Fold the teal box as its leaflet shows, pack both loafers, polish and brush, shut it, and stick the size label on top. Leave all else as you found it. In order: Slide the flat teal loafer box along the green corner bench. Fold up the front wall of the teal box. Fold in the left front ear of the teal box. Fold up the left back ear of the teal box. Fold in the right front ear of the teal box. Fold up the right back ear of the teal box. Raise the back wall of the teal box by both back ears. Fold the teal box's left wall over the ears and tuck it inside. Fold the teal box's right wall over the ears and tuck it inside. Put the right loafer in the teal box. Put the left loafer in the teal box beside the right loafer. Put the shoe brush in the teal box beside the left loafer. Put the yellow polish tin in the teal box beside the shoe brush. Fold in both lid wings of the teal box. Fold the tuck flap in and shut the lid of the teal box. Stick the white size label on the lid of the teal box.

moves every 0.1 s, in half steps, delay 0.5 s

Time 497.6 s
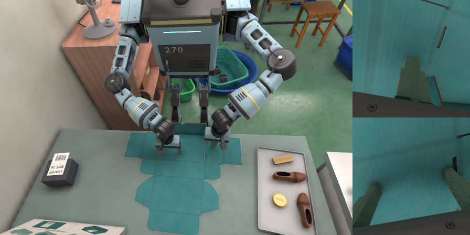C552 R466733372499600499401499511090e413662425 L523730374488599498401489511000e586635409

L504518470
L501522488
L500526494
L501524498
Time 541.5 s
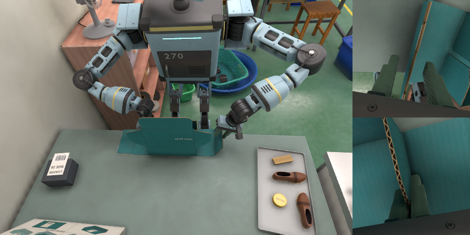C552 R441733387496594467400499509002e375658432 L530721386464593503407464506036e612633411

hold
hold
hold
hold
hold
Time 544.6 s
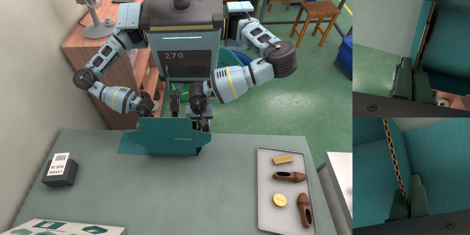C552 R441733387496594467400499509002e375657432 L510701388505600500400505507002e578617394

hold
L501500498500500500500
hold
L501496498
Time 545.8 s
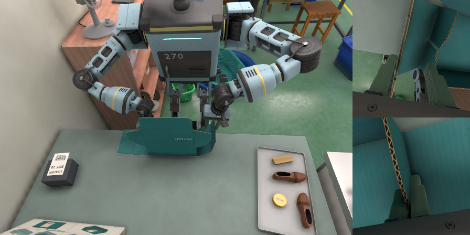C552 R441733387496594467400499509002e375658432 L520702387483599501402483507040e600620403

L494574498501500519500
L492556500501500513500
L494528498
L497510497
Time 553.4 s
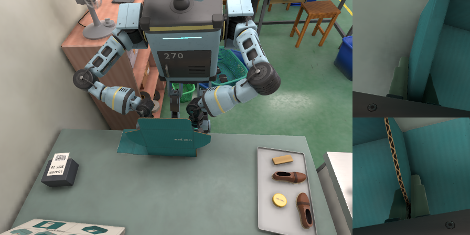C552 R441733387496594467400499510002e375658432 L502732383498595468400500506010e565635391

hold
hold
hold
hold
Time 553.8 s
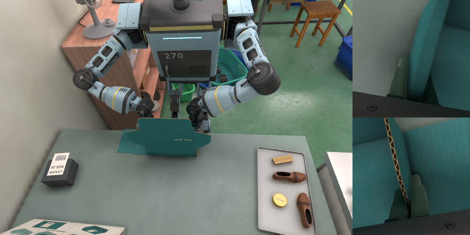C552 R441733387496594467400499510002e375658432 L502732383498595468400500506010e565635391

L510536494494500500497
L510532494
L510530494
L508526494
hold
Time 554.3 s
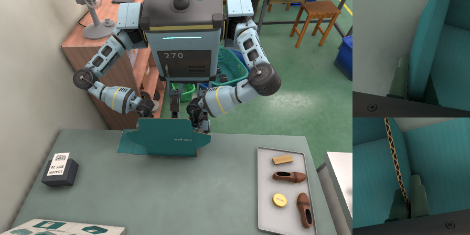C552 R441733387496594467400499509002e375657432 L502732383498595469400500506010e567637391

hold
L507528496
L510530494
L510532494
L510534494
L510536494
L510538494
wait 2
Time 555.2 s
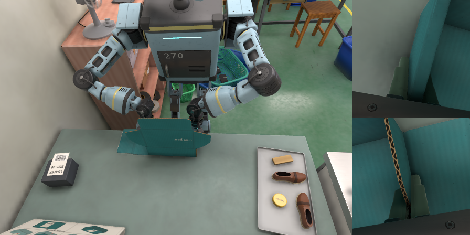C552 R441733387496594467400499509002e375657432 L502732383498595469400500506009e567637391

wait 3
L512538495493500496504
L514538495492500492510
L516538494492500490500
L516538494492500490505
L516538494491500487500
L516538494491500487505
L516538494491500487500
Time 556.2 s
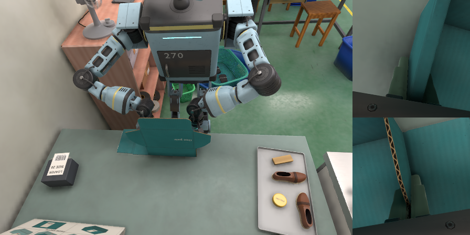C552 R441733387496594467400499509002e375657432 L502732383498595469400501506014e567637391

L516538494491500487500
hold
hold
hold
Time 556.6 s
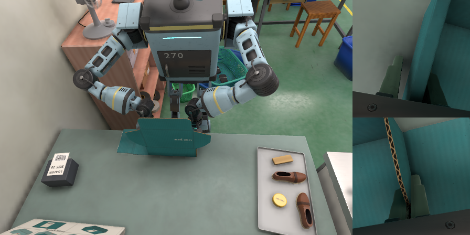C552 R441733387496594467400499509002e375657432 L503732383505595468400507507024e564637391

hold
hold
L512538495491500496497
L512540495
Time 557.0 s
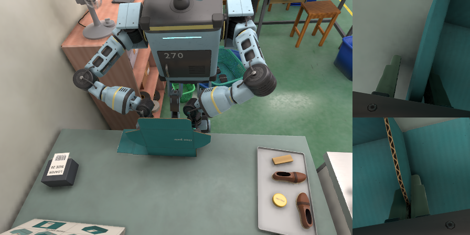C552 R441733387496594467400499509002e375657432 L504732383509594468401512507030e562637391

hold
L514542495
hold
L514544495
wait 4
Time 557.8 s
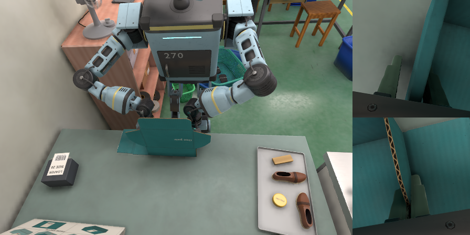C552 R441733387496594467400499509002e375657432 L504733383508594468401511508027e563637391

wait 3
R499502496500500500500
hold
hold
R501502496
R501502496500500500523
L514542493491498494500
R501498498502498499500
R499492502504498499500 L516540494
R499482502506498500500
R499474502506500500500
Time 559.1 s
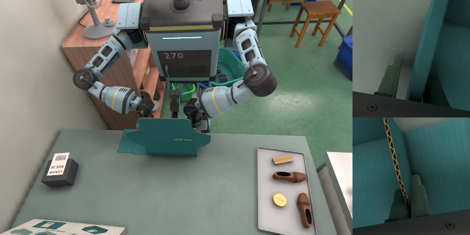C552 R441733387496594467400499510002e375658432 L504733383508595468401511508027e563637391

R499476502506500500500
R500488500
hold
hold
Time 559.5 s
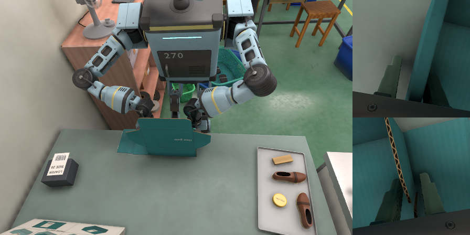C552 R441732387496595468400499509025e375657432 L504733383508595469401511508027e563637391

hold
hold
R499506496
R500508494
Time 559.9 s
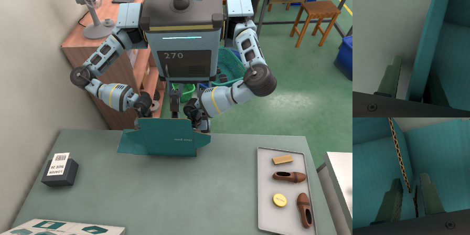C552 R441726388497596472400499509025e374654432 L504733383508595469401511508027e563637391

hold
hold
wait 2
R500504485502500501483 L514536493
R500504477504500499474 L514532495
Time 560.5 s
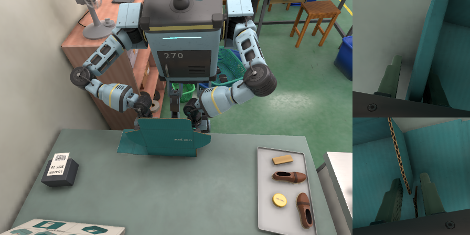C552 R441727388497596472400499509025e374654432 L504733383508595469401511508027e563637391

R501502482 L514528495
L514526495
hold
R501502498
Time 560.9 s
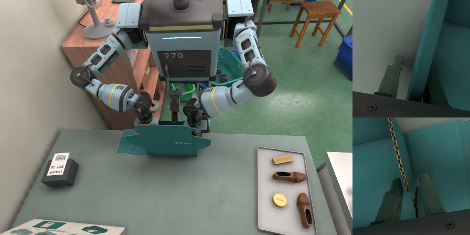C552 R441727388497596472400499509025e374654432 L504733383509594468401512508027e562637391

R501504498496500499500
R500508500492500500500
R501510502489502501500
R501510502489502501500
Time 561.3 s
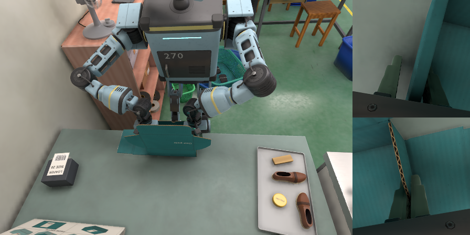C552 R440727385497596473400499509002e375654431 L504732383510594468401512507027e562637391

R501510502490500499500
R501510502488500499500
R501512502
R502512501492500500500
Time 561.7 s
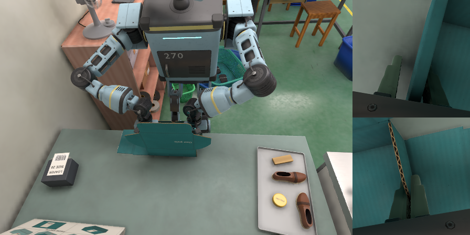C552 R440728385497595470400499508002e375655432 L504732383510594468401512507027e562637391

hold
hold
R501502498500500500500
hold
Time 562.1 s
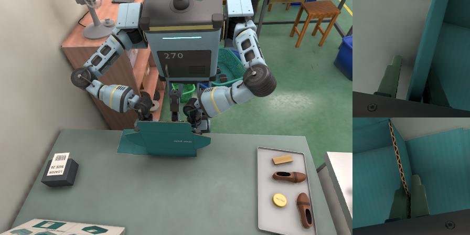C552 R440728385496594466400499509002e374655433 L504732383509594468401512508027e562637391

L514528495
hold
R501500498500500500500
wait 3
R501502498500500500524 L514526495
R501500498 L514524495
R502490507504500499500
R502474515513500497500 L512522495
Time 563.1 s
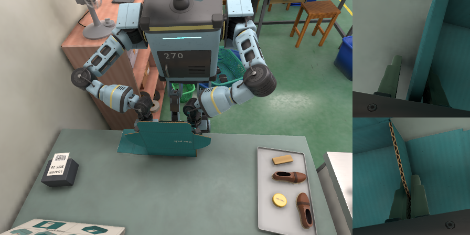C552 R440728385496594466400499509002e374656433 L504732383509594468401512507027e562637391

R501446519519500499500
R493426519521500499491
R467432516519500497500
R438454515516500494482
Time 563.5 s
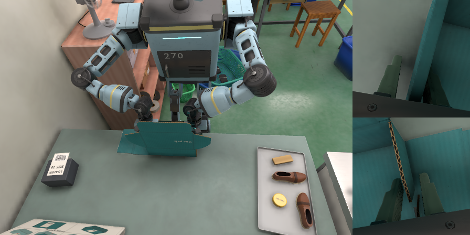C552 R440727386496594467400499509026e374656433 L504732383509594468401512507027e562637391

R416478513514500493500e442468564
R406496513512500493495e447472571
R400512509512500495500
R401524507513500499500
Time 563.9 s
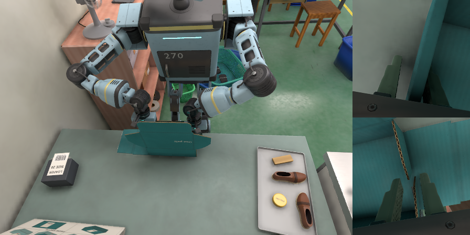C552 R440716389498597477400500509025e372650432 L504732383509594467401512507027e562637391

R403536508514500504500
R405544507513500505500
R418558504511498507500
R437568502509498506500
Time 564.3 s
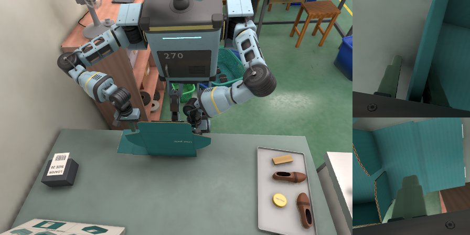C552 R420710393504599489401505509000e361643445 L504732383510594467401513507027e562637391

R465568501
R490558499e507514489
R501546498
R501534496
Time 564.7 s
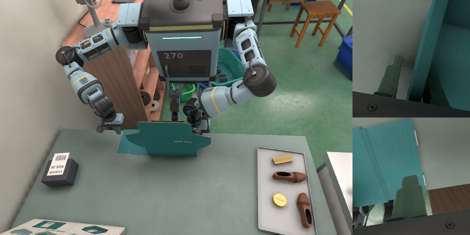C552 R399718395502600498400502509000e355642456 L504732383510594467401513507027e562637391

R502520499
hold
L511522497
hold
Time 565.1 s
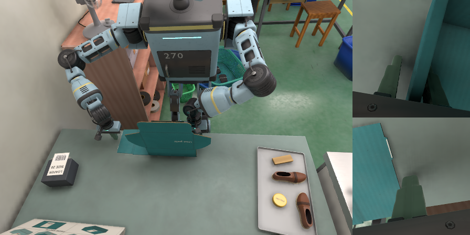C552 R393731396500600501400500508000e356645456 L504732383510594467401513507027e562637391

R502506499
R507504496
R514502493500498500500
R521502491
R520502493
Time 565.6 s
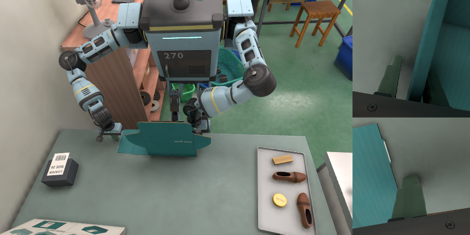C552 R393734396499600501400499508000e357647455 L504732383510594467401512507027e562637391

hold
hold
hold
R509502498
R511502499
